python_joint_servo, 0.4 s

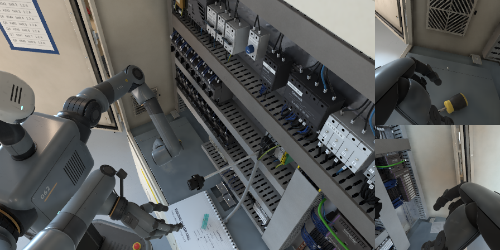R joints 122 51 -99 138 -132 87 -3, 453 0 1156, 59 50 -64, 73 -66 17, 40, tips 16 8 123, 27 85 125, 6 44 75, -13 41 67. L joints 6 78 -52 108 -143 95 41, 257 485 793, 34 58 -74, 93 -34 15, 40, tips 17 -7 124, 27 -85 125, 6 -43 75, -13 -40 67. Torso joints 716. Camera 615 -295 1974, -20 61 -77, 95 30 -2
right.servo_j([2.138, 0.897, -1.726, 2.416, -2.299, 1.512, -0.058])
right.gripper.move(0.040)
right.move_thumb(0.016, 0.008, 0.123)
right.move_index(0.027, 0.085, 0.125)
right.move_middle(0.006, 0.044, 0.075)
right.move_ring(-0.013, 0.041, 0.067)
left.servo_j([0.111, 1.363, -0.915, 1.892, -2.493, 1.664, 0.713])
left.gripper.move(0.040)
left.move_thumb(0.017, -0.007, 0.124)
left.move_index(0.027, -0.085, 0.125)
left.move_middle(0.006, -0.043, 0.075)
left.move_ring(-0.013, -0.040, 0.067)
torso.move(0.716)

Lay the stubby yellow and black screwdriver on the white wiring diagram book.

left.servo_j([0.134, 1.318, -0.980, 1.852, -2.587, 1.723, 0.653])
